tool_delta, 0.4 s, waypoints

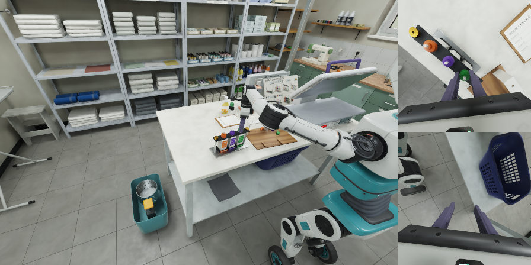R 1112 882 801, -16 93 33, 18 -31 94, 60. L 282 617 846, 0 100 0, 25 0 97, 31. Base. Camera 1610, 2 61 79, 100 -3 0

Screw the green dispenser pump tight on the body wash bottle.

L500500500500500578498 B500500500
